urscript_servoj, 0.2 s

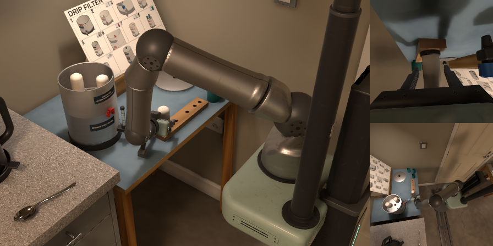R joints -30 60 -16 111 -76 52 -15, 529 -62 849, 26 -86 -44, 96 29 0, 60. Torso joints 574. Base. Camera -284 892 1809, 48 -63 -61, -80 -60 -1
servoj([-0.5258, 1.0420, -0.2708, 1.9313, -1.3226, 0.9153, -0.2548])
rq_move(116)
set_torso([0.574])
set_base([0.000, 0.000, 0.0000])

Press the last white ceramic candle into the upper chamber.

servoj([-0.3806, 0.9047, -0.1890, 1.9489, -1.2201, 0.7778, -0.4338])
